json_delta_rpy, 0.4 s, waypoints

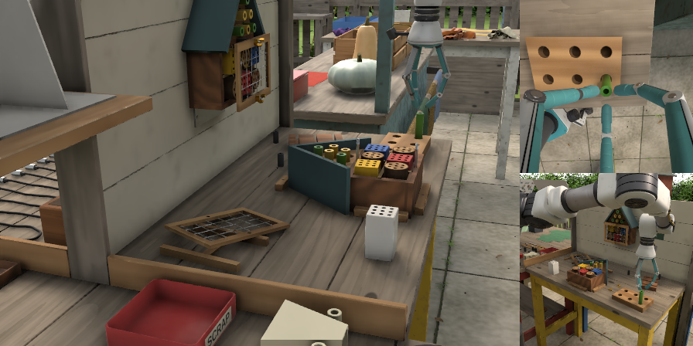R 195 -597 968, 0 0 -100, -85 -52 0, 24, tips 0 -18 199, 16 9 199, -16 9 199. Base. Camera 738 821 1310, -9 -94 -34, -99 10 -2

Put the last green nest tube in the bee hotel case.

{"arm": {"position": {"x": 0.6, "y": 0.4, "z": -34.4}, "grip": 0.19, "thumb": {"thumb_x": 0.0, "thumb_y": -4.5, "thumb_z": 0.0}, "index": {"index_x": 4.0, "index_y": 2.0, "index_z": 0.0}, "middle": {"middle_x": -4.0, "middle_y": 2.0, "middle_z": 0.0}}, "base": {"forward": 0.0, "left": 0.2, "turn_left": 0.0}}
